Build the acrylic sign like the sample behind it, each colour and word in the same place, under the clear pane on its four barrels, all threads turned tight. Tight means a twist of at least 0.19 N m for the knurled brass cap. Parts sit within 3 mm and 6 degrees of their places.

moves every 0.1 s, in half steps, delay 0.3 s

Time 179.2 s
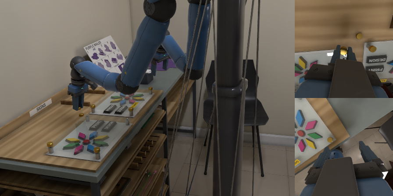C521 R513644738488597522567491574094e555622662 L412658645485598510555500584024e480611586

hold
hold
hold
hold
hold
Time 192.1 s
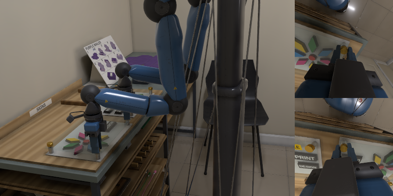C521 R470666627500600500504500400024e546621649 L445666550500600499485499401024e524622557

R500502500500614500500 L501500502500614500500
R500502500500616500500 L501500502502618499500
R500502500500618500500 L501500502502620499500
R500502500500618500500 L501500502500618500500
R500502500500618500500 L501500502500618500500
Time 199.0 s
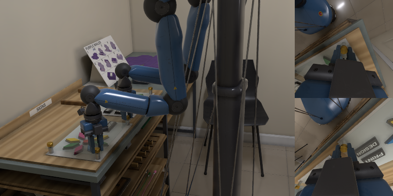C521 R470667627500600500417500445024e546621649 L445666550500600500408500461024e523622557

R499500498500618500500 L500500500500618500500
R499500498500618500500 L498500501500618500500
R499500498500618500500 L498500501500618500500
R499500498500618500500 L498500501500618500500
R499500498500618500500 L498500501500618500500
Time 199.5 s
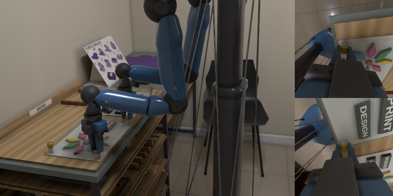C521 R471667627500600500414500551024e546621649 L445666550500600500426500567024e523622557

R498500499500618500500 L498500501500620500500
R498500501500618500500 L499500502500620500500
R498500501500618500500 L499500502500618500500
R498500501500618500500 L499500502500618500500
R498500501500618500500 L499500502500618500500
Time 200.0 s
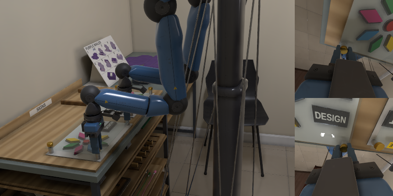C521 R471667627500600500508500600024e546621649 L445667550500600500528500596024e523622557

R498500501500618500500 L499500504500618500500
R498500501500618500500 L499500504502618499500
R500500500500618500500 L499500504502620499500
R500500500500618500500 L501500504502620499500
R500500500500618500511 L501500504500618500511
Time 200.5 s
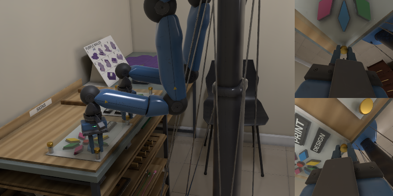C521 R471667627500600500593500536024e546621649 L445667550500600499598500517024e523622557

R500500500500618500500 L501500504500618500500
R500500500500602500500 L501500504502602499500
R501500502500520500500 L501500502502520499500
R500498500500430500500 L500500500500430500500
R500498500500390500500 L500500500500388500500
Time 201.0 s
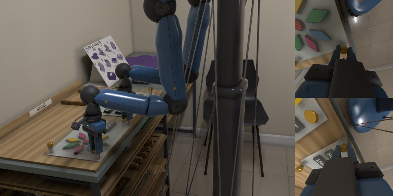C521 R470667627500600500573500432028e546621649 L445667550500600499558500418032e523622557

R500500500500382500500 L500500500500382500500
R500500500500382500500 L500498500500382500500
R500500500500382500500 L500498500500382500500
R500500500500382500500 L500500500500382500500
R500500500500382500500 L500500500500382500500
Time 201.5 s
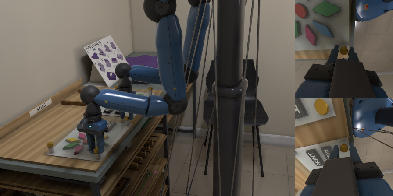C521 R470667627500600500597500476035e546621649 L445667550500600500590500457035e523622557

R500500500500382500500 L500500500500382500500
R500500500500382500500 L502500499500382500500
R502498499500382500500 L502500499500382500500
R502498499500382500500 L500498500500382500500
R500500500500382500500 L500498500500382500500
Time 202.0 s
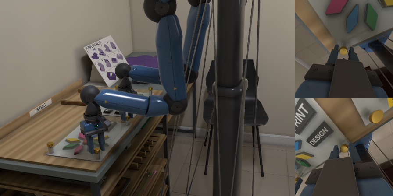C521 R470667627500600500564500577035e546621649 L445667550500600500578500563035e523622557

R500500500500382500500 L500500500500384500500
R500500500500382500500 L500500500500382500500
R500500500500382500500 L500500500500382500500
R500500500500382500500 L500500500500382500500
R500500500500382500500 L500500500501382502500
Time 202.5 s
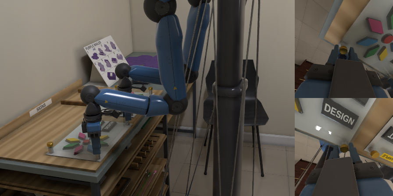C521 R470667627500600500459500591035e546621649 L445667550500600500478500598035e523622557

R500500500500382500500 L500500500501382502500
R500498500500382500500 L500498500500382500500
R500498500500382500500 L500498500500382500500
R500500500500382500500 L500500500500382500500
R500500500500382500500 L500500500500382500500
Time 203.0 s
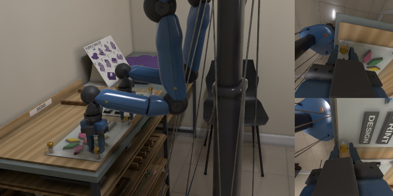C521 R470667627500600500400500502035e546621649 L445667550500600500402500522035e524622557

R500500500500382500483 L500500500500382500483
R500500500498382501500 L500500500500382500500
R500500500498390501500 L500500500500390500500
R502498501500432500500 L502498499500432500500
hold
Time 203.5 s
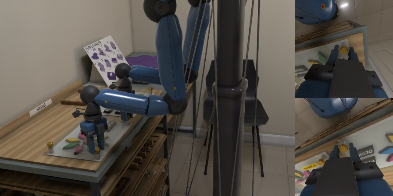C521 R470667627500600500455501411035e546621649 L445667550500600500438500422035e523622557

hold
R502498499500500500493 L501500502500500500500
R502498499500500500504 L501500502500500500493
hold
hold
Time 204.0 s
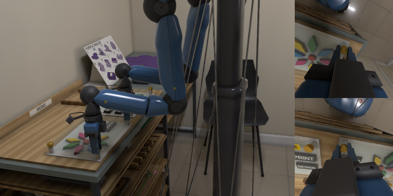C521 R470667627500600500506500400024e546621649 L445667550500600500486500401024e523622557

R502498499500550500500 L501500502500550500500
R502498499500600500500 L501500502500600500500
R502500499500618500500 L501500502500618500500
R502500499500620500500 L501500502501620502500
R502500499500620500500 L501500502501620502500
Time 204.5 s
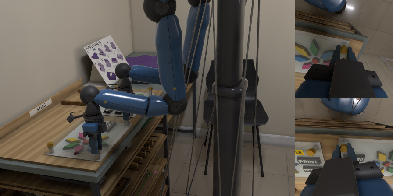C521 R470667627500600500481500402024e546621649 L445667550500600500462500408024e523622557

R501500498500620500500 L500500500500620500500
R499500498500620500500 L500500500500620500500
R499500498500620500500 L500500500500618500504
R499500498500618500500 L500500500500618500500
R499500498500618500500 L500500500500618500500
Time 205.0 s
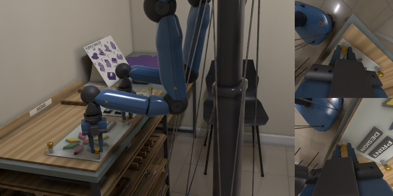C521 R470667627500600500403500475024e546621649 L445667550500600500400500495024e524622557

R499500498500618500500 L498500501500618500500
R499500498500618500500 L498500501500618500500
R499500498500618500500 L498500501500618500500
R498500499500618500500 L498500501500618500500
R498500499500618500500 L498500501500618500500
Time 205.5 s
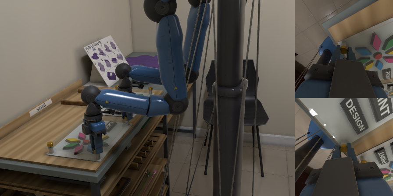C521 R471667627500600500436500577024e546621649 L445667550499600500452500588024e524622557

R498500499500618500500 L499500502500618500500
R498500501500618500500 L499500502500618500500
R498500501501618502500 L499500502500620500500
R498500501501618502500 L499500502500618500500
R498500501500620500500 L499500502500618500500
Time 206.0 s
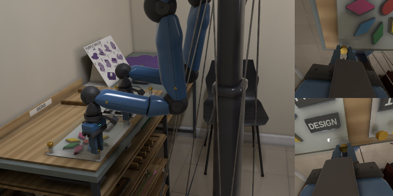C521 R471667627501600500541500591024e546621649 L445667550500600500558500582024e524622557

R498500501500618500500 L499500504500618500500
R498498501500618500500 L499500504500618500500
R500498500500618500500 L499500504500618500500
R500498500500618500511 L501500504500620500511
R500498500500618500500 L501500504502620499500
